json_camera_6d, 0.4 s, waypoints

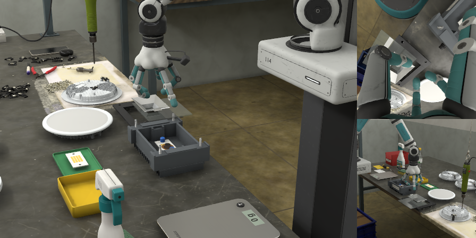R -70 -69 1711, 0 92 40, -98 8 -19, 40, tips 0 -28 133, 113 -37 129, 16 23 133, -16 23 133, -113 -37 129. Camera 716, 0 -92 -39
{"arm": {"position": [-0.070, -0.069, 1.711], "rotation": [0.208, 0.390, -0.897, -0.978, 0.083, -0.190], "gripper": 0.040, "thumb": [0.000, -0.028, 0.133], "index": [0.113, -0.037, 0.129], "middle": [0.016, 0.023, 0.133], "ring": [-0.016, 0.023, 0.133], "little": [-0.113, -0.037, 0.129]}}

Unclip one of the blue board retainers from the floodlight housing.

{"arm": {"position": [-0.048, -0.033, 1.628], "rotation": [0.043, 0.387, -0.921, -0.999, 0.021, -0.038], "gripper": 0.023, "thumb": [0.000, -0.022, 0.133], "index": [0.113, -0.037, 0.129], "middle": [0.010, 0.014, 0.133], "ring": [-0.010, 0.014, 0.133], "little": [-0.113, -0.037, 0.129]}}
